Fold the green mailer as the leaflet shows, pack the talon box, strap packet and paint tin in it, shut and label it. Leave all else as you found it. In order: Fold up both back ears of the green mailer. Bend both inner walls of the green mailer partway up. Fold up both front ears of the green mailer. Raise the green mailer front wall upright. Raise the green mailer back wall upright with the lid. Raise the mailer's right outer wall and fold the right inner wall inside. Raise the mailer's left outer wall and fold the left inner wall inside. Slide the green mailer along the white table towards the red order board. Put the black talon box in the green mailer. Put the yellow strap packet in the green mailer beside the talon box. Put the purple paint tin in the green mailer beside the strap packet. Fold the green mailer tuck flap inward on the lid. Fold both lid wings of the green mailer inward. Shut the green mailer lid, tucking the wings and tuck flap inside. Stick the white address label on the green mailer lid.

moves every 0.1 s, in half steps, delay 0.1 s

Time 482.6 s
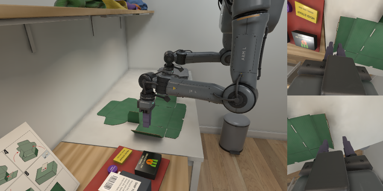C525 R545618549505599515532485594049e631561526 L502618424495599485532516594016e579561381

R579498445 L589498477
R601506431 L615504470
R586516440 L597512475
R550550458 L561546493
R521584470 L532582506
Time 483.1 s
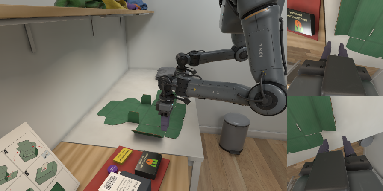C525 R565623534505599515532484594049e652555529 L526623419495599485532516594042e594555367

R504586486 L509586508
R499572494 L502572504
R499552497 L502552501
R498534496e488504509 L500534504
R497516493 L500516507
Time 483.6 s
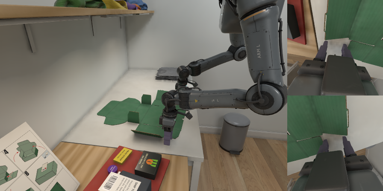C525 R566641532505599515532484594048e648556532 L527640420495599485532516594048e593557371

R495506492 L503506511
R494506487 L505506515
R493504484 L507502519
R493490484 L507490516
R495474485 L505474510
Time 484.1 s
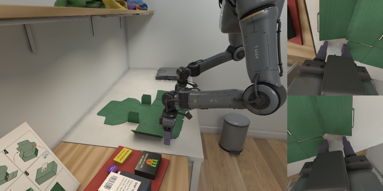C525 R565640530505599515532484594048e647556533 L528640422495599485532516594047e592557371

R493462484 L504460512
R493458481 L505458519
R492460474 L508460526503502499500
R494466475 L507464523
R500480493 L501480506
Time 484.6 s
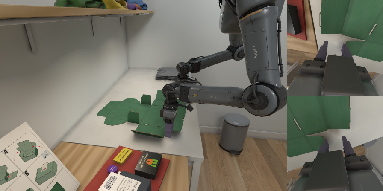C525 R564630527505599516532483593048e648556533 L529630426495599484532516593047e589556367

R505502515 L496502483
R509544527 L492542471
R509574527 L491574473
R503556511 L498556492
R495518492 L503518511
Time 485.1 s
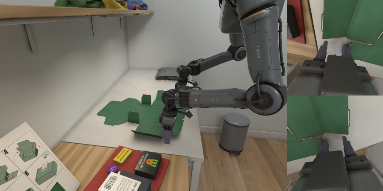C525 R565640531505599515532484594049e647556532 L528640421495599485532515593048e593557371

R493484484 L502484515
R495464481 L507464516
R493452470 L511452528
R487450459 L515450540
R483458445 L519458554
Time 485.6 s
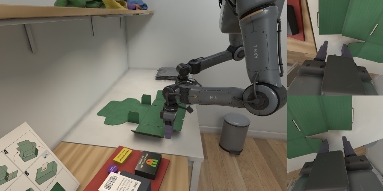C525 R563631525505599515532484594048e647556533 L530631427495599485532516593048e589556368

R479470435 L522470563
R476488431497500501500 L524488569503500499500
R478502437494502501500 L521502565506498499500
R480518441494500501500 L521518558506498499500
R483532447494500501500 L519532549506500499500
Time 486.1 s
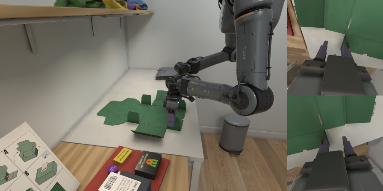C525 R557629508504599512532487594049e639559532 L535629444496599488532513594048e582559374

R488540462494500501500 L514540539506500499500
R492542471496500502500 L511542528504500498500
R496540483 L507538516
R498532492 L503532507
R499518497 L501520503
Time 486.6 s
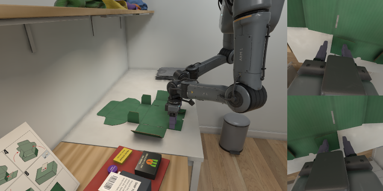C525 R555639502503599510532490594048e634560530 L538638451497599490532510594048e583561380

hold
hold
R500510500500500500500
hold
hold
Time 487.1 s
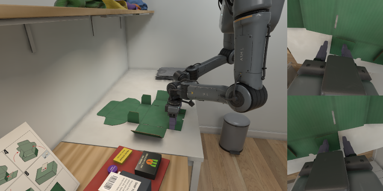C525 R555639501503600508532491594048e635560528 L538639451497600491532509594047e584561381

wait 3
R500504500 L499504497
R504478509503500499500 L497478489
R506452520 L494452480
R512450538506500499500 L486450461496500502500
R518464551508500498500 L482466449493500503500
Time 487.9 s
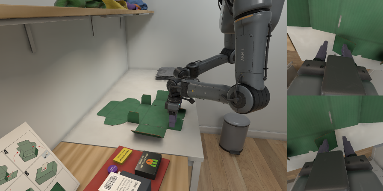C525 R556631506503599510532489594049e638559531 L536631446496599490532511594048e584560376

R521474558507500497500 L481474444492500502500
R519476554507500497500 L482476449494500501500
R511486532 L488486467496500502500
R503496511 L496496488497500501500
hold
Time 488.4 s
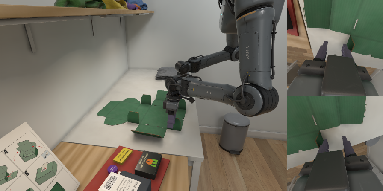C525 R560627516505599514532485594049e643557534 L533627436495599486532515593048e583557369

hold
hold
R499488494497488501540 L508498498505502510488
R496478491496476502540 L515496498511502521500
R497474486494472501540 L520494494513502525500
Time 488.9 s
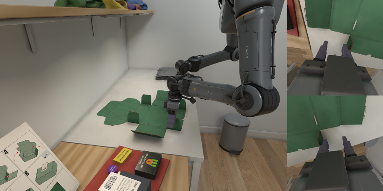C525 R560624515503599513524486596049e644557534 L534626436487599489532514594048e581555363

R495474490494472501540 L519492500515502526500
R493476489496474502533 L521494501514502523500
R493484481496476502500 L519496500512502519500
R493494477494478501500 L521500504511502516500
R492498474494478501500 L520502503509502515500
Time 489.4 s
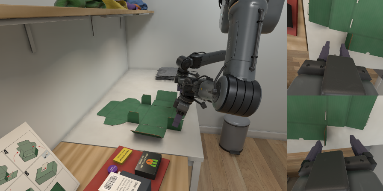C525 R558619511498600509500491600094e646557530 L539624436466594501530509595036e553545353

R491498476496480502500 L520502503508502517500e422496550
R491496476496480502500 L518500502508502517500e443508561
R493496477497480501500 L516500501508502517500e470518559
R494498475497480501500 L518500509509502515500e524530534
R494500480497484501500 L518500520509502512500e593536489
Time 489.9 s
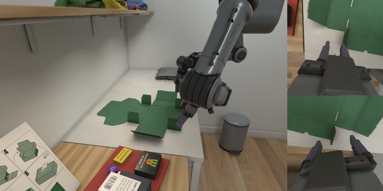C525 R556618504496600505482494598094e645558528 L543624436453588510531506595036e540545364

R495502481497486501500 L511504505504500512500e630530460
R495502481497486501500 L504506490503498514500e599516469
R493500481496488502500 L501504494505500515500e554508489
R492500483496488502500 L504500505506500513500
R494500482497486501500 L509502508506500513500e528506503
